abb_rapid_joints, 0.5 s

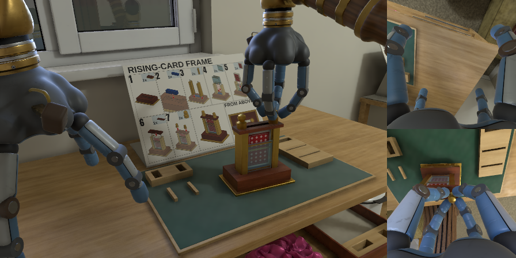R joints 42 15 -40 104 11 -115 151, 603 -316 929, 0 0 -100, -86 -51 0, 20, tips 0 -20 178, 19 -4 178, 5 20 178, -18 3 178. L joints 62 36 -98 111 40 -97 13, 546 144 906, 1 -10 -99, -83 56 -7, 195, tips 0 110 179, 110 0 179, 0 -110 179, -110 0 179. Torso joints 522. Base. Camera 154 155 1127, 81 -47 -35, -52 -85 -5
T_ROB_R: MoveAbsJ [42.0,15.1,-40.0,103.8,10.6,-114.8,150.6], vmax, fine, tool0;
T_ROB_R: g_MoveTo 19.5;
T_ROB_R: Set_thumb [0.0,-19.6,177.8];
T_ROB_R: Set_index [19.4,-3.7,177.6];
T_ROB_R: Set_middle [5.1,19.5,178.1];
T_ROB_R: Set_ring [-18.3,3.5,177.6];
T_ROB_L: MoveAbsJ [62.3,36.0,-97.8,110.8,39.8,-97.4,12.7], vmax, fine, tool0;
T_ROB_L: g_MoveTo 195.4;
T_ROB_L: Set_thumb [0.0,109.8,178.8];
T_ROB_L: Set_index [109.8,0.0,178.8];
T_ROB_L: Set_middle [0.0,-109.8,178.8];
T_ROB_L: Set_ring [-109.8,0.0,178.8];
Set_torso [521.6];
Set_base [0.0,0.0,0.0];

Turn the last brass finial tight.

T_ROB_R: MoveAbsJ [63.6,21.8,-67.3,112.1,21.2,-115.0,158.1], vmax, fine, tool0;
T_ROB_R: g_MoveTo 69.5;
T_ROB_R: Set_thumb [0.0,-45.1,179.3];
T_ROB_R: Set_index [44.8,-0.5,178.7];
T_ROB_R: Set_middle [0.6,44.6,178.9];
T_ROB_R: Set_ring [-44.2,0.1,178.8];
T_ROB_L: MoveAbsJ [62.4,36.0,-97.8,110.9,39.8,-97.4,12.7], vmax, fine, tool0;
